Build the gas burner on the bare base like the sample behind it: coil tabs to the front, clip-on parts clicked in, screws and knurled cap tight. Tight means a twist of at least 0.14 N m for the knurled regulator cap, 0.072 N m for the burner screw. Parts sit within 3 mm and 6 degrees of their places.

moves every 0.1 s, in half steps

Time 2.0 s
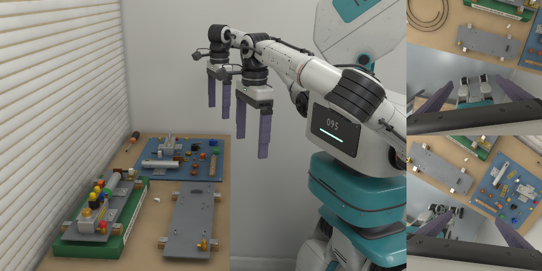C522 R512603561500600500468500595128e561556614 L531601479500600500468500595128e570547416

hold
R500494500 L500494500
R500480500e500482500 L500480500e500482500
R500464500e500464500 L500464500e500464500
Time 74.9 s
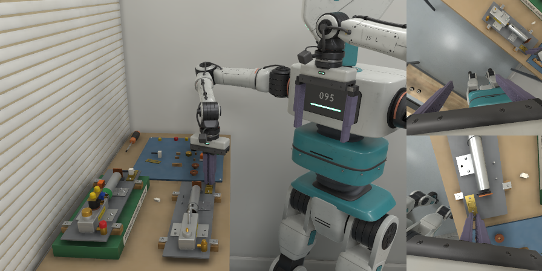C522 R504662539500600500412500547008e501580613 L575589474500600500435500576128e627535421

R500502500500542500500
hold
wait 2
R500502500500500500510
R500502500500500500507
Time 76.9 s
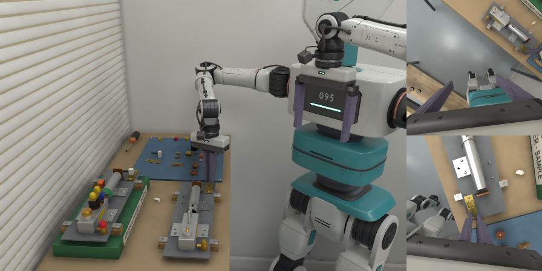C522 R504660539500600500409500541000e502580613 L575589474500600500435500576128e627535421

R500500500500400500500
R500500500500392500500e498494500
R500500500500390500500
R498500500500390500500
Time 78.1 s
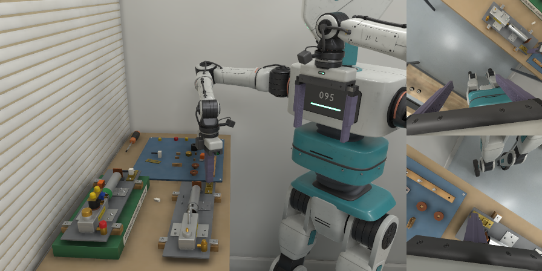C522 R504660539500600500544500410000e501579613 L575589474500600500435500576128e627535421

R500500500500390500500e500494500 Le500502500
R500500500500396500500
R500500500500406500500
R502506500500434500500
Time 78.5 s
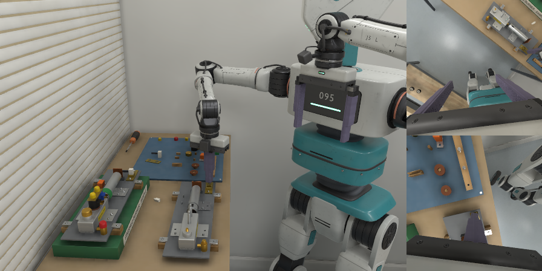C522 R504660539500600500593500462000e501579613 L575589474500600500435500576128e627536421

R500514500
R500516500500518500500
R500516500500560500500
R500516500499590498500
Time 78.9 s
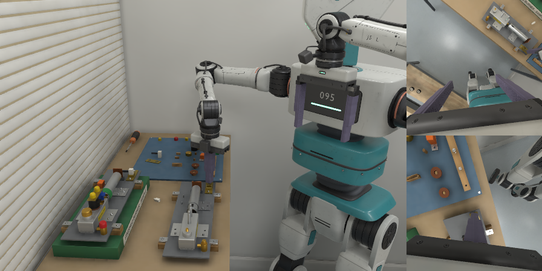C522 R504660539499600500582501443000e501579613 L575589474500600500435500576128e627535421

R500516500499608498500e498500500
R500516500500616500500
R498516500500618500500
R498516500500618498500
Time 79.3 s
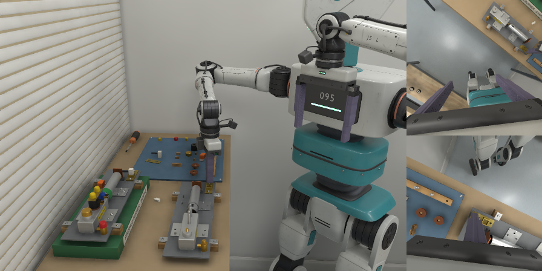C522 R504661539500600500513500401000e501579613 L576589474500600500435500576128e627536421

R498516500500620498500
R498516501500620500500
R498516501500618500500e500500502
R498516501500618500500e499498498
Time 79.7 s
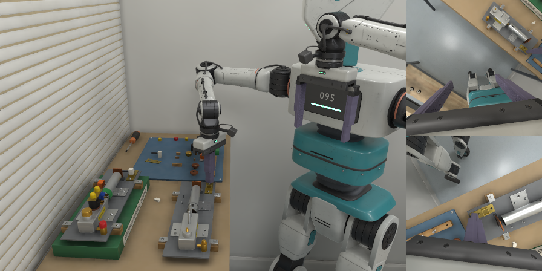C522 R504661539500600500432500426000e501580613 L576589474500600500435500576128e627536421

R498516501500620500500
R498516501500620500500
R498516501500618498500
R500516502500618498500
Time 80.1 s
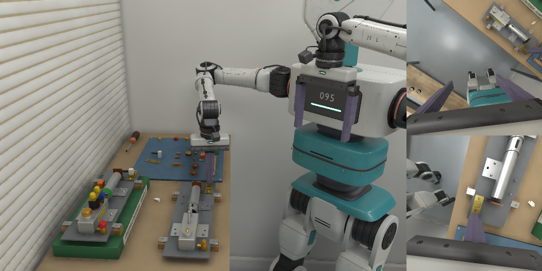C522 R504661539500600500400500504000e502580613 L575589474500600500435500576128e627536421

R500516502500618500500
R500516502500618500500e499500498
R500516502500620498500
R500516502500620498500
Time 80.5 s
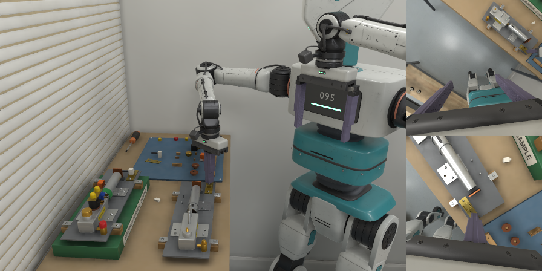C522 R504661539499600500439500579000e501580613 L575589474500600500435500576128e627535421

R500516502500618498500
R500516502500618498500
R500516502500620498500
R500516502500620500500e500502502
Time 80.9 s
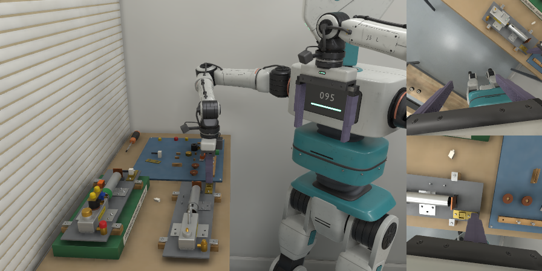C522 R504661539500600500520500598000e502581613 L575589474500600500435500576128e627535421

R500516502500618500500e500498502
R500516500500612500500
R500516500500602498500
R500516500499576498500
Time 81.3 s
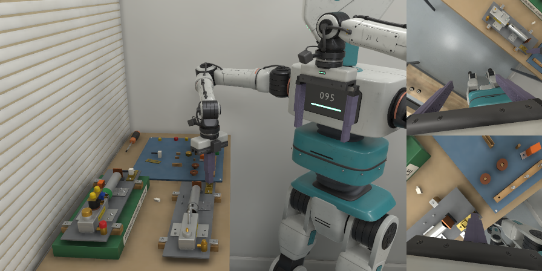C522 R504661539500600500583500556000e501581613 L575589474500600500435500576128e627536421

R500516500498538500500
hold
hold
R500504500
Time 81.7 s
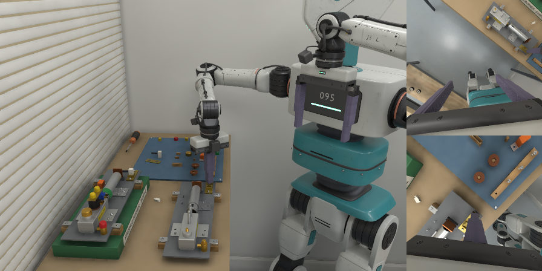C522 R504661539500600500587501549000e502581613 L575589474500600500435500576128e627536421

R500496500500496498500
R500494500500464500500
R500496500500428500500
R500500500500402500500
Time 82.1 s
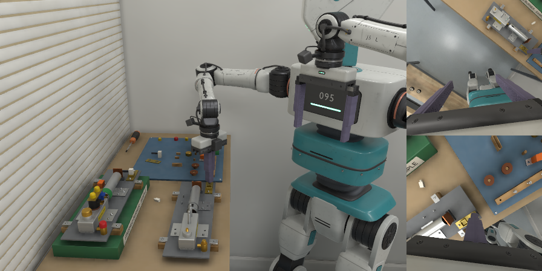C522 R504660539500600500564500577000e502581613 L575589474500600500435500576128e627536421

R500500500500390500500e498492500
R500500500500384500500
R500500500500384500500
R500502500500384500500
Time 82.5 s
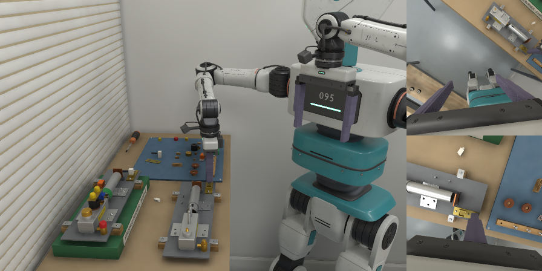C522 R504660539500600500484500599000e502581613 L575589474500600500435500576128e627536421

R500502500500384500500
R500500500500382500500
R500500500500382500500e499496498
R500500500500384500500
